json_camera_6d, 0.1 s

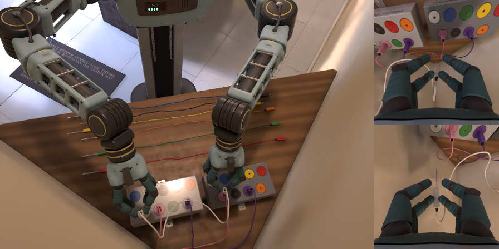R -110 187 625, 19 90 39, 94 -28 19, 18, tips 19 -17 131, 19 17 131, -19 11 129, -19 -12 130. L 96 152 726, 0 79 61, 99 -6 9, 21, tips 19 19 131, 19 -19 131, -19 -11 130, -19 11 129. Base. Camera 906, 5 -42 -91
{"right": {"position": [-0.110, 0.187, 0.625], "rotation": [-0.279, -0.331, 0.901, 0.941, -0.283, 0.187], "gripper": 0.018, "thumb": [0.019, -0.017, 0.131], "index": [0.019, 0.017, 0.131], "middle": [-0.019, 0.011, 0.129], "ring": [-0.019, -0.012, 0.130]}, "left": {"position": [0.096, 0.152, 0.726], "rotation": [-0.107, -0.609, 0.786, 0.994, -0.065, 0.086], "gripper": 0.021, "thumb": [0.019, 0.019, 0.131], "index": [0.019, -0.019, 0.131], "middle": [-0.019, -0.011, 0.130], "ring": [-0.019, 0.011, 0.129]}, "base": [0.000, 0.000, 0.000]}

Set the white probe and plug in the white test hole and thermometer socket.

{"right": {"position": [-0.120, 0.165, 0.648], "rotation": [-0.258, -0.332, 0.907, 0.949, -0.262, 0.175], "gripper": 0.018, "thumb": [0.019, -0.017, 0.131], "index": [0.019, 0.017, 0.131], "middle": [-0.019, -0.009, 0.119], "ring": [-0.019, 0.009, 0.120]}, "left": {"position": [0.082, 0.113, 0.760], "rotation": [-0.136, -0.610, 0.781, 0.991, -0.088, 0.103], "gripper": 0.022, "thumb": [0.019, 0.018, 0.131], "index": [0.019, -0.019, 0.131], "middle": [-0.019, 0.009, 0.119], "ring": [-0.019, -0.009, 0.118]}, "base": [0.000, 0.000, 0.000]}
